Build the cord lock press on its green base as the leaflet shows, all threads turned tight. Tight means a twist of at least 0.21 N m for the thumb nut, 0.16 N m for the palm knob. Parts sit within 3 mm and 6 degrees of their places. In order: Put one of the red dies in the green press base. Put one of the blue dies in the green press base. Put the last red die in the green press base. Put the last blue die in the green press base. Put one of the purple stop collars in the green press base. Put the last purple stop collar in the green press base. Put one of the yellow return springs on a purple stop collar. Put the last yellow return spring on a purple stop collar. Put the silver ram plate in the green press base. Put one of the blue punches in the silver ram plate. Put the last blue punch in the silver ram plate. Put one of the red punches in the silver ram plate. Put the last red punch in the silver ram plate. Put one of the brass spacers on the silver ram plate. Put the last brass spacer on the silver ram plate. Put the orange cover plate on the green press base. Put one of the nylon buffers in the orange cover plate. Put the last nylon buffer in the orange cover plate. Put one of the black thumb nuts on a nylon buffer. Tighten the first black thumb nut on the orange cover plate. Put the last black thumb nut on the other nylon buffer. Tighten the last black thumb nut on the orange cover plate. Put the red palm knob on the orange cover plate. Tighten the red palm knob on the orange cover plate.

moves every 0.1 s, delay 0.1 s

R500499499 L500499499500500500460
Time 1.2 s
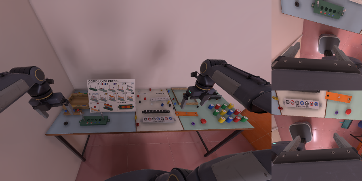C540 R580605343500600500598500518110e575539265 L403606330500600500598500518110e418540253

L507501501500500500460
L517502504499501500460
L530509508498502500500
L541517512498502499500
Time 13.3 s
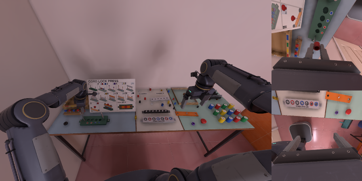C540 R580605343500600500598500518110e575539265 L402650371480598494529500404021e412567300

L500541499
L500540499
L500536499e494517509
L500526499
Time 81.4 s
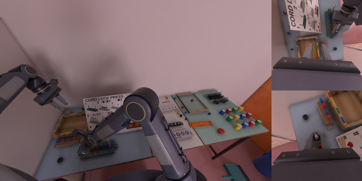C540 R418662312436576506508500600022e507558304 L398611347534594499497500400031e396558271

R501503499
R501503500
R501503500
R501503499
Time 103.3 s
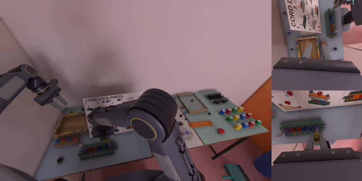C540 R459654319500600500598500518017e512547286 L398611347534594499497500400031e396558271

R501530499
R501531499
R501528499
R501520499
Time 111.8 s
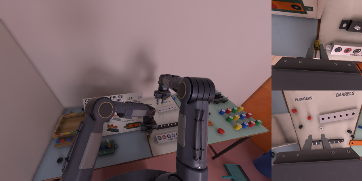C540 R550648386500600500598500518029e552555316 L524678333504597474598500518017e466577314

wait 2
L498487499
L494475498
L484465496
L471462493
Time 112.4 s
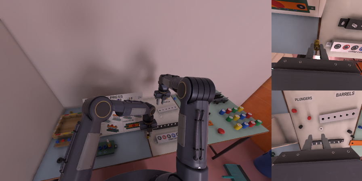C540 R550648386500600500598500518029e552555316 L522672333504597475598500518017e465574313

L461461491
L456464489e460473481
L453468489
L452473489
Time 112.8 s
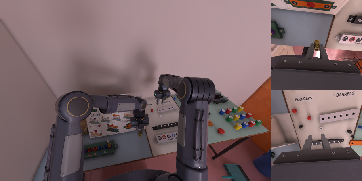C540 R550648386500600500598500518029e552555316 L507657330505597475598500518017e451562306

L449476488
L446480488
L445483487
L446486487
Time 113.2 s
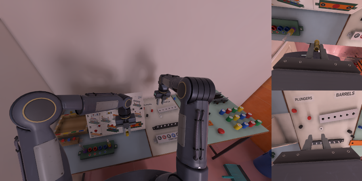C540 R550648386500600500598500518029e552555316 L486648325505597475598500518017e435553295

L445489487
L444490487
L444491487
L446491488
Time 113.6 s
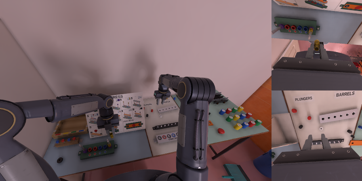C540 R550648387500600500598500518029e552555316 L463643320505597475598500518017e423547281

L446491488
L444491488
L444494487
L446496488
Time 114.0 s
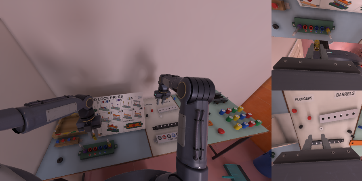C540 R550648387500600500598500518029e552555316 L440640316505597475598500518017e416544268

L453498489
L460501490
L472504493
L483506496
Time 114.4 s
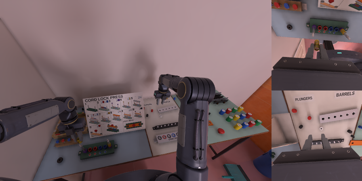C540 R550648387500600500598500518029e552555316 L422640312505597474598500518017e414543260

L491504498
L497502498
hold
hold
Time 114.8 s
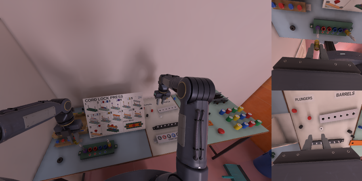C540 R550648387500600500598500518029e552555316 L418642311504597474598500518017e413544259

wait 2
L501499500
L502499500
hold
L501500499
hold
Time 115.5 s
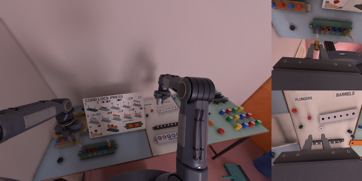C540 R550648387500600500598500518029e552555316 L419642311504597474598500518017e413544260

hold
L500507499
L500515500
L500517500
L500514500
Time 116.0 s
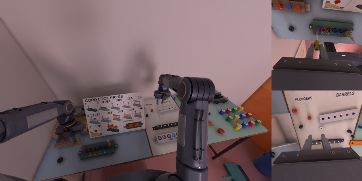C540 R550648387500600500598500518029e552555316 L419646312505597474598500518017e412544261

L500513499e494506507
L500515499
L500516499
L501517499
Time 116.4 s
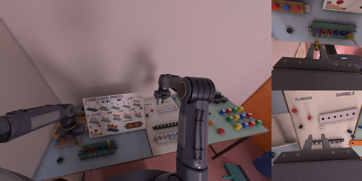C540 R550648387500600500598500518029e552555316 L419652312505597474598500518017e410546265

L501523499
L500530499
L500531499
L500529499
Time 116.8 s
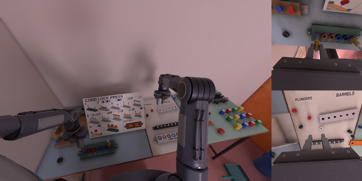C540 R550648387500600500598500518029e552555316 L419662312504596474598500518017e408549271

L500520499
L500514499
hold
hold
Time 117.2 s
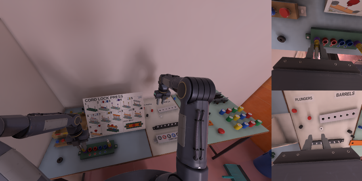C540 R550648387500600500598500518029e552555316 L419670312504597474598500518017e407553277

hold
L500500499500500500511
hold
hold
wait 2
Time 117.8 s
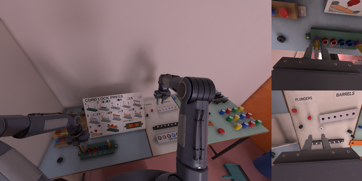C540 R550648387500600500598500518029e552555316 L419670312505597474598500518028e407553277

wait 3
R503498500500496500527 L500488499
R505497502500491500500 L500475499
R508499504500486500500 L501461500
R510503505500483500500 L498453500
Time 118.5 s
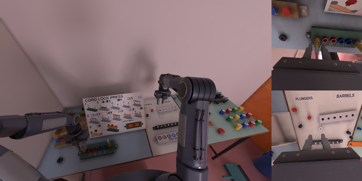C540 R551647387500600500597500523029e553555316 L419666311504597474598500518028e408551274

R512507505500481500500 L485455503
R512508506501480500500 L469462506
R512509506501480500500 L456475508
R511509505500480500500 L452485509
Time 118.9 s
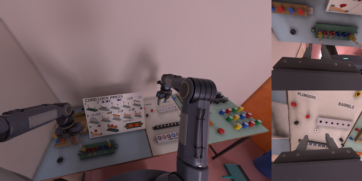C540 R556650390500600500588500548056e556558319 L413648313504597475598500518028e410546264

R512509505500480500500 L454494509
R511509506500480500500 L461501507
R511510506500480500500 L473507505
R512510505500480500500 L484509503
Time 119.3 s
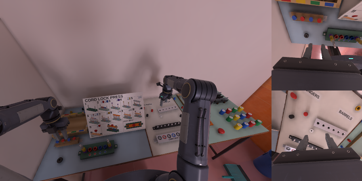C540 R560654392500600500571500571056e560561322 L395645317505596474598500518028e407548266

R512510505500480500500 L493506501
R512510505500480500500
R511510505500481501500
R512511505501480500500
